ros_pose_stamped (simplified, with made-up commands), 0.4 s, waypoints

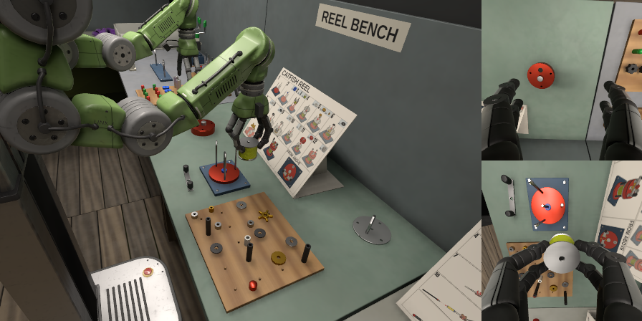R 469 -106 172, 1 -1 -100, 100 1 1, 37, tips 19 -26 146, 18 27 146, -18 27 146, -18 -27 146. L 444 373 199, 0 0 -100, -1 100 0, 126, tips 18 74 147, 18 -74 147, -18 -74 147, -18 74 147. Base. Camera 140 -701 588, 38 73 -57, 90 -42 6
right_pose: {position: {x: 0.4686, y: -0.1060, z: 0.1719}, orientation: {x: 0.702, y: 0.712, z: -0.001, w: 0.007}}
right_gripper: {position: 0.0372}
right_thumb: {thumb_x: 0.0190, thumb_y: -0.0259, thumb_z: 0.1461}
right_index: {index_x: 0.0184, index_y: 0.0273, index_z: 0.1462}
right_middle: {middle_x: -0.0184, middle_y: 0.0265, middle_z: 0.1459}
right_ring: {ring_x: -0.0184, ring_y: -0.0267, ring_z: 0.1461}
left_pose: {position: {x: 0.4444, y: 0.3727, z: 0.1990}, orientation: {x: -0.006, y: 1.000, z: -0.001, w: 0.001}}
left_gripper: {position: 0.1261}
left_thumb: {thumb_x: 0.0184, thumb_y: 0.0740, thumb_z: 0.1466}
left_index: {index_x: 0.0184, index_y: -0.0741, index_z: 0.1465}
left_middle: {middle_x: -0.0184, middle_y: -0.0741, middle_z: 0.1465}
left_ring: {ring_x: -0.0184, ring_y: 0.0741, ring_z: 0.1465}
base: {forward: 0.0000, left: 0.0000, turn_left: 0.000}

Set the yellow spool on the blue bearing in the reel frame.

right_pose: {position: {x: 0.4342, y: -0.0328, z: 0.1749}, orientation: {x: 0.706, y: 0.708, z: -0.002, w: 0.002}}
right_gripper: {position: 0.0223}
right_thumb: {thumb_x: 0.0182, thumb_y: -0.0099, thumb_z: 0.1410}
right_index: {index_x: 0.0184, index_y: 0.0030, index_z: 0.1378}
right_middle: {middle_x: -0.0184, middle_y: 0.0033, middle_z: 0.1381}
right_ring: {ring_x: -0.0184, ring_y: -0.0019, ring_z: 0.1372}
left_pose: {position: {x: 0.4445, y: 0.3730, z: 0.1990}, orientation: {x: -0.006, y: 1.000, z: -0.001, w: 0.002}}
base: {forward: -0.0002, left: 0.0000, turn_left: 0.000}
